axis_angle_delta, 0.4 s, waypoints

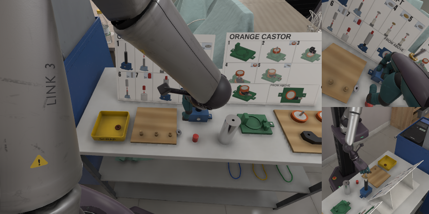R 493 -75 137, -4 14 -99, 96 28 1, 21, tips 17 22 106, 17 72 107, 6 44 74, -10 40 65, -21 39 59. Camera 111 -148 594, 61 25 -75, 34 -94 -3

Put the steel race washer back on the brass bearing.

position: -0.5 0.1 -10.8; rotation: 0.94 0.35 0.01 5.7; gripper: 2.3; thumb: 0.0 -0.1 0.1; index: 0.0 0.1 0.1; middle: 0.0 0.0 0.1; ring: 0.0 0.0 0.1; little: 0.0 0.0 0.1
